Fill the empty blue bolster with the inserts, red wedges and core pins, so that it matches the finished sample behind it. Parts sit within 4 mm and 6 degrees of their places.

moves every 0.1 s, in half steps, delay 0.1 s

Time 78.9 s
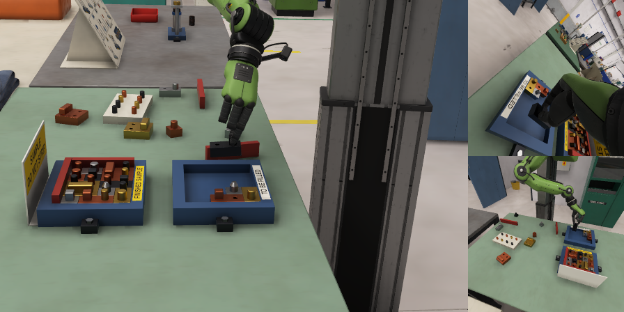C522 R506608538477597498503498400003t516533624i517557626m506545562r490543555e493539630

R499498502 B506500526
B502500512
hold
R499496504
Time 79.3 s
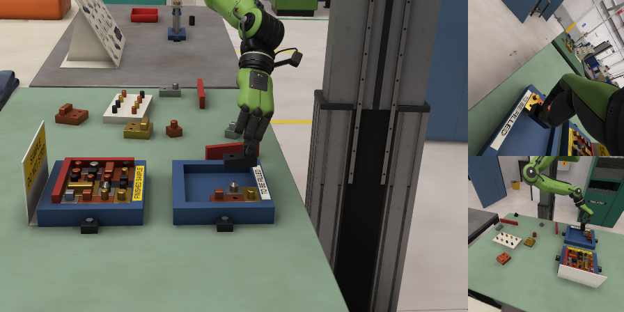C522 R511608528477597496511499401003t516533624i517557626m506545562r490543555e491539619

hold
hold
hold
hold
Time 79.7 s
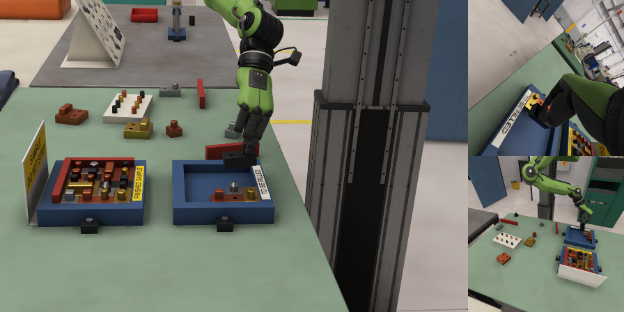C522 R511608528477597496511498401003t516533624i517557626m506545562r490543555e490538619

hold
R499510502501504498500
R499520502501508498500
R500518500501508498500
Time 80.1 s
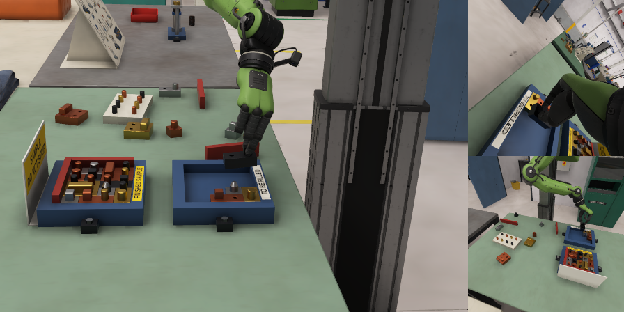C522 R511609528478597496510498401003t516533624i517557626m506545562r490543555e491539619

R500512500501506498500t506530486
hold
hold
hold
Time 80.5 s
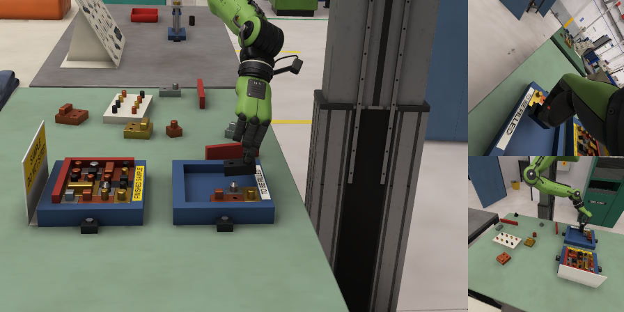C522 R511612528479598498506499400003t517534624i517557626m506545562r490543555e494542619

Rt502529487
hold
hold
hold
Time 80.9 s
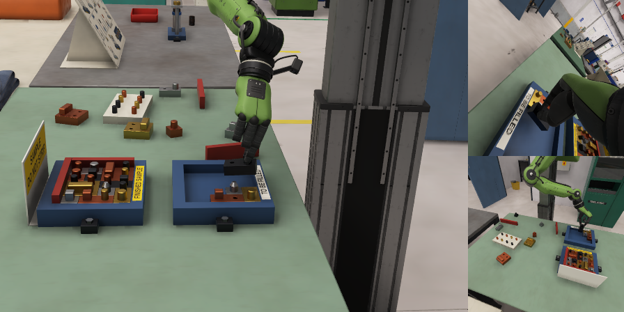C522 R511612528479598498506499400002t519534624i517557626m506545562r490543555e494542619

R500518500494480506500
R499538502488464510500
R499538504491476507500
R499528502496492505500t500529487i506468483
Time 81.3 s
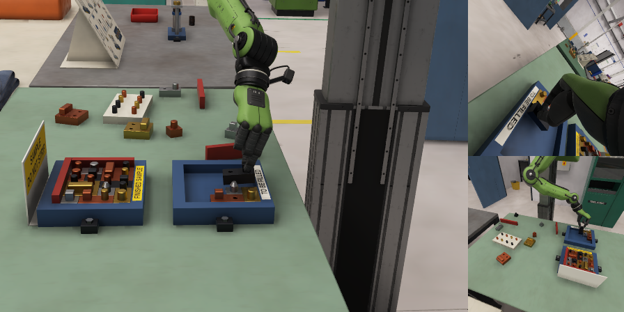C522 R510618528476597490522495403002t519534624i517557626m506545562r490543555e495542621

R503520499
R504516499
R506508496
R509502493501502503500
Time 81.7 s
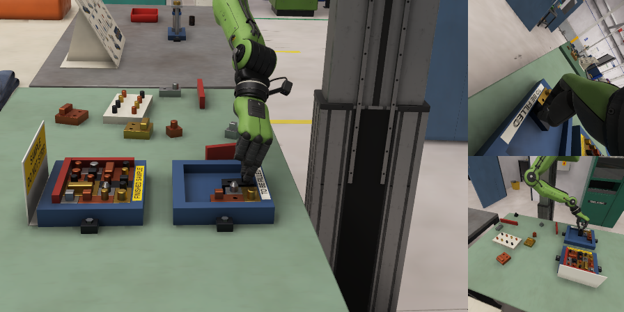C522 R511622528475596488523494403002t518534624i516557626m506545562r490543555e500545622

R509498493
R509498493
R506498496t500529487
hold
